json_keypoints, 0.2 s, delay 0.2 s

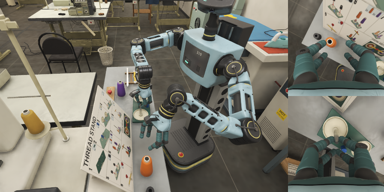R 437 13 101, 1 -3 -100, 24 -97 3, 7, tips 19 -10 131, 19 13 131, -19 5 130, -19 -5 130. L 542 301 191, 47 6 -88, 13 -99 0, 46, tips 19 31 131, 19 -31 131, -19 -31 131, -19 31 131. Base. Camera 725 631 754, -32 -68 -66, -91 42 1
{"right": {"points": [436.0, 16.5, 220.9, 433.9, 25.6, 100.5, 440.5, -0.6, 101.4], "thumb": [18.7, -10.2, 130.7], "index": [18.6, 13.0, 131.0], "middle": [-18.6, 5.3, 129.7], "ring": [-18.6, -5.4, 129.6]}, "left": {"points": [485.9, 294.1, 297.2, 546.5, 268.8, 191.5, 537.8, 334.1, 191.4], "thumb": [18.9, 31.1, 131.2], "index": [18.6, -31.0, 131.2], "middle": [-18.6, -31.1, 131.1], "ring": [-18.6, 30.9, 131.0]}, "base": [0.0, 0.0, 0.000]}

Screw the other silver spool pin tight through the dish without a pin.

{"right": {"points": [436.7, 16.4, 221.3, 433.9, 29.1, 100.8, 441.7, -4.2, 102.0], "thumb": [18.6, -15.2, 131.3], "index": [18.6, 17.5, 131.2], "middle": [-18.6, 10.1, 129.9], "ring": [-18.6, -10.1, 129.9]}, "left": {"points": [485.9, 293.8, 296.9, 546.4, 268.6, 191.1, 537.7, 333.8, 191.1], "thumb": [18.9, 31.3, 131.2], "index": [18.6, -30.7, 130.8], "middle": [-18.6, -30.6, 131.0], "ring": [-18.6, 30.8, 131.1]}, "base": [-0.1, 0.0, 0.000]}
